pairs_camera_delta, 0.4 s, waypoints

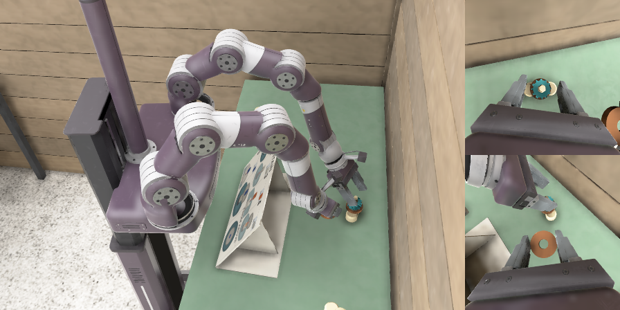R 291 157 1422, 45 23 86, 74 44 -50, 51. L 395 126 1499, 55 77 32, -57 63 -53, 62. Base. Camera 1287, -8 -69 -72

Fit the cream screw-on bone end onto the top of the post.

R: position x=+43 y=-17 z=+26 rotation rx=-0.3 ry=-1.7 rz=-1.9 grip=-10 | L: position x=-25 y=-85 z=+30 rotation rx=+5.1 ry=-0.4 rz=+4.2 | base forward=+0 left=+0 turn_left=+0.0
